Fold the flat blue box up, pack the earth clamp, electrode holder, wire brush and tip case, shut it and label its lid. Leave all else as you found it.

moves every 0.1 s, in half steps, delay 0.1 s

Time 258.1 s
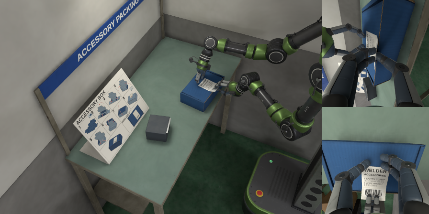C550 R542836586487599506545500589022t500480645i512519647m488519647e639776570 L567837568427542553534591475000t500506645i512495645m488495646e638798464

L500494502
L502496500
hold
hold
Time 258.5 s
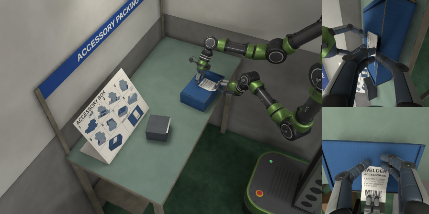C550 R542836586487599506545500589022t500480645i512519647m488519647e639776570 L567836568427542553534591476000t500506645i512495645m488495646e638798464

hold
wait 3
L502496500t500474484m500523487
L500490502498500500500
L497482504496500497500
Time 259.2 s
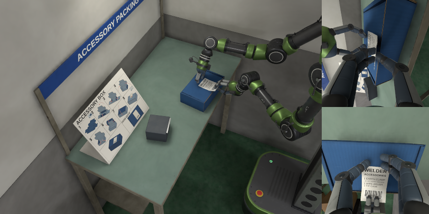C550 R542836586487599506545500589022t500480645i512519647m488519647e639776570 L567836568427542553534591475000t500506645i512495645m488495646e638798464

L497478506497500495500
L495478505497500495500
L495478505495500495500
Rm500527504 L497482506
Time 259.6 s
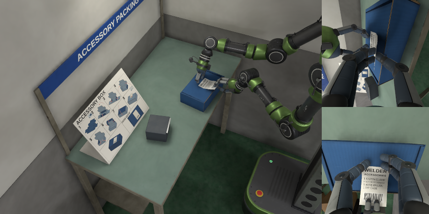C550 R542836586487599506545500589022t500480645i512519647m488519647e639776570 L566832568428545552537589473000t500506645i512495645m488495646e637797466

hold
hold
hold
Lt500475485m500524486
